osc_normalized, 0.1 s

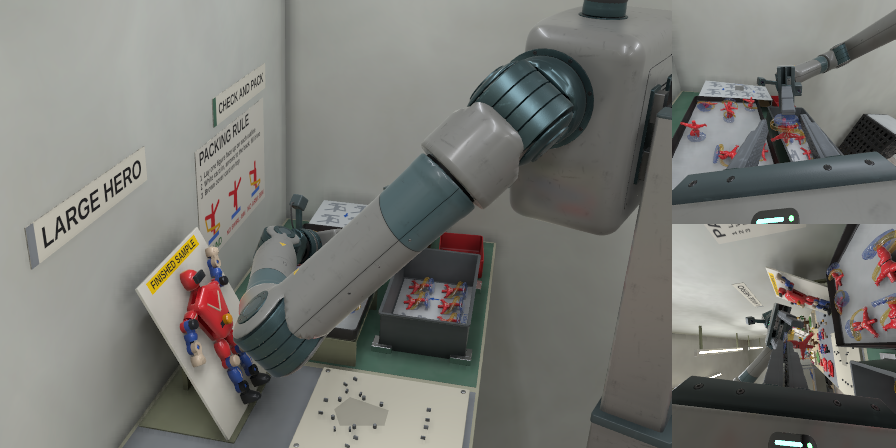R 482 -70 229, 0 100 5, -28 5 -96, 4. L 487 -45 217, -6 -96 -28, -92 -5 38, 61. Base. Camera -278 1175 907, 51 -75 -41, -82 -57 2

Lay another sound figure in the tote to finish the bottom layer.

[0.000, 0.000, 0.000, 0.000, 0.000, 0.000, 0.99, 0.000, 0.000, 0.000, 0.000, 0.000, 0.000, 0.04, 0.000, 0.000, 0.000]
